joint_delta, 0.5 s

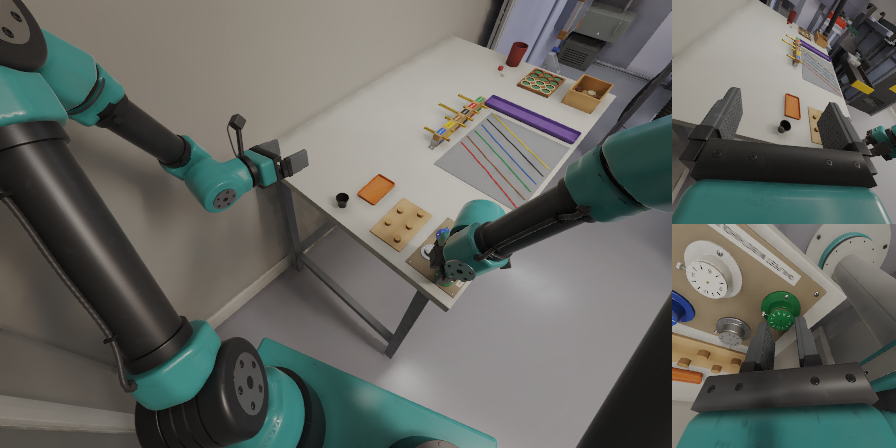R joints -20 38 141 -60 16 -33, 433 -78 36, -3 9 -100, -92 -39 -1, 28. L joints 34 19 131 116 58 24, 502 335 206, 91 -38 -16, -33 -91 26, 94. Camera 37 27 691, 54 22 -81, 38 -93 0

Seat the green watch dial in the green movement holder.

R499501499502500499498
